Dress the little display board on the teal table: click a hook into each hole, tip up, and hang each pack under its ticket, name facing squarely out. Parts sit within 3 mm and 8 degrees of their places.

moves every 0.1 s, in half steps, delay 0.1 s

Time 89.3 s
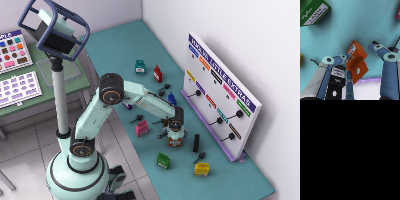C549 R528833461502599512510488599068t500490647i551528647m448528647e457717451

hold
Rm501500500
hold
R500498500
R500488500500502500500
R500474500500504500500
R498460500502508500500
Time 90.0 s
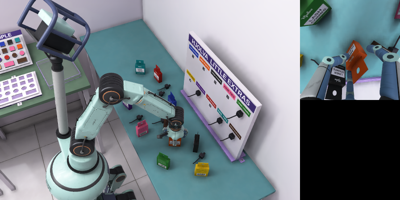C549 R528832461502599512510488599063t500490647i547527647m453527647e456717451

R494448503502512500500
R484436513502520500500
R469430525502528500500
R448436544502534502500
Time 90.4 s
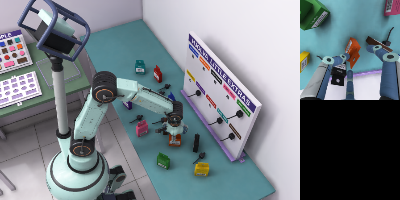C549 R526821462504599512520487597063t500490647i547527647m453527647e449713450

R426448563504538501500
R412468574504536499500
R408486576504532499500
R407504580504530501500
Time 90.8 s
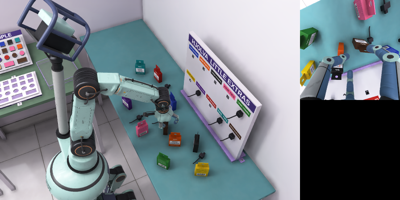C549 R512810475508599513545485588063t500490647i547527647m453527647e431707449

R407520580504530501500
R408536578502530500500
R412550574502528500500
R417560571504526501500
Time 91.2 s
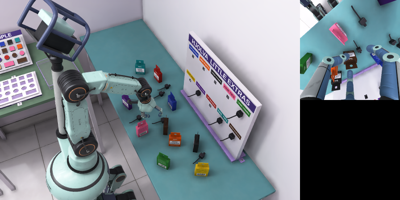C549 R495812490512599512561483577063t500490647i547527647m453527647e421706444

R427570565504524501500
R441580551504520499500
R459584536504516499500
R477570520
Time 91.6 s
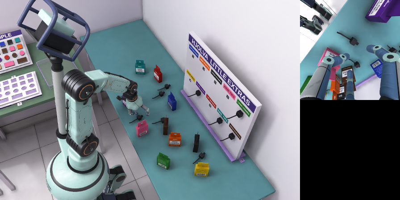C549 R477827505515598511576481562063t500490647i547527647m453527647e427707448

R491546507500502502500
R498524500
hold
hold
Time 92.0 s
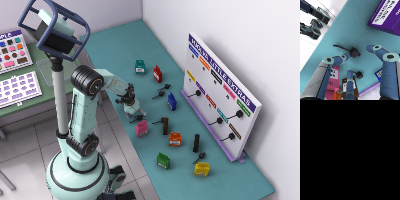C549 R474838508515598511578481559063t500490647i547527647m453527647e433709455

hold
Rt500520487i484491500m516491500
Rt500529477i485492500m515491500
Rt500527476i486492500m515491500
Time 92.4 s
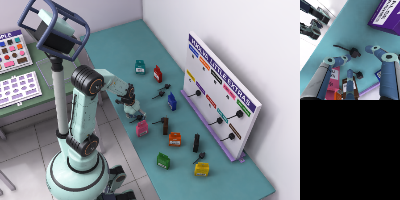C549 R474838508515598511578481559055t500495644i544525647m456526647e434709455

Rt500521473i487493499m512493499
Ri491495500
Rt500505484
Rt500501494
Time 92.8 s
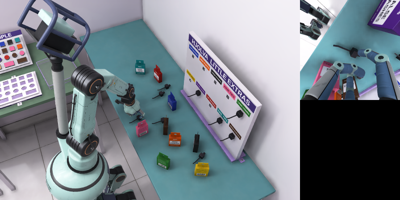C549 R474838508515598511578481559043t500528610i526515647m474515646e433709455

Rt500499497i499499500
Rt500499497
Rt500499496
Rt500500496
Rt500500497
R500502500t500500498
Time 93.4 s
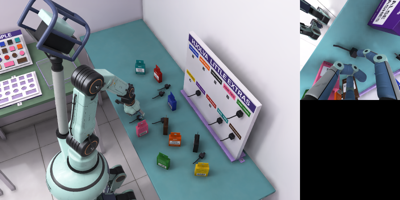C549 R474838508515598511578481559041t500528601i525514647m475515646e434709455

R503512504
R503524508
R503532508t500500501
R503534504
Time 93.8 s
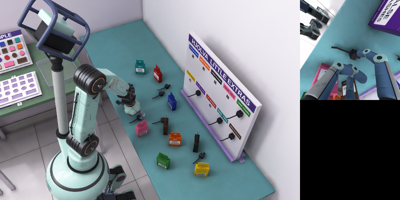C549 R474842509515598511578481559041t500528599i525514647m475515646e435710458

R500528500500498500500t500500502
R500518500t500501502
R500508500
hold
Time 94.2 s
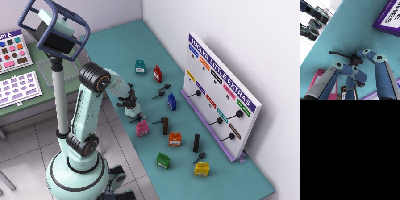C549 R474847509515598511578481560041t500528602i525514647m475515646e439712462

hold
R500500500i492495500m509495500
Ri487493497m512493498
Ri483490492m517490492
Ri483491491m517490491
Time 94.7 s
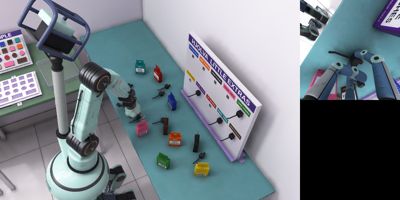C549 R474847509515598511578481560031t500529602i518510646m481510646e439712463

Ri482493490m518493490
Ri480497490m520497490
Ri480499490m520499490
hold
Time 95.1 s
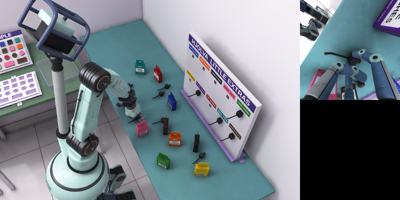C549 R474847509515598511578481560027t500529602i517504644m482505644e439712463

hold
R504494501
R508484503
R517468508
R530454510502502498500
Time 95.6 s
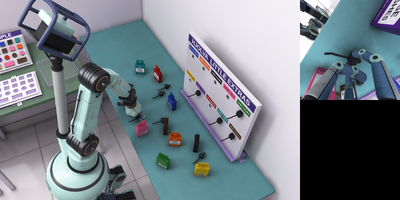C549 R475846510515598511578481560027t500529602i518505644m483505643e439711462

R554436508502504498500
R575424503502506498500
R592428494502506498500
R601436487501506496500
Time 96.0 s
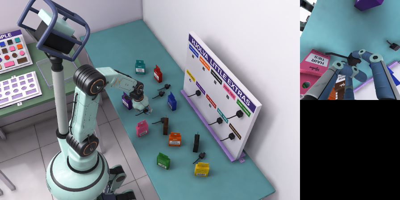C549 R489831511517598512579479557027t500529602i518505644m483505643e435709456

R609442482501508496500
R612448477501508496500
R614458475501506496500
R618462475501508494500
